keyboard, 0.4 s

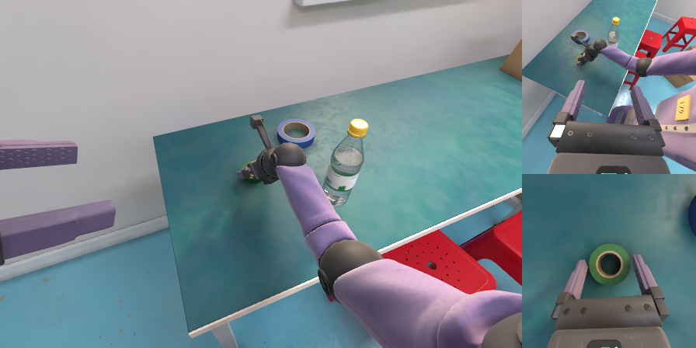R -16 463 439, -38 73 57, 83 0 56, 68. L -133 138 117, 65 47 60, 67 2 -74, 68. Camera 490, 0 74 67, 100 0 0

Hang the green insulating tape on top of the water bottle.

R> f8 w1
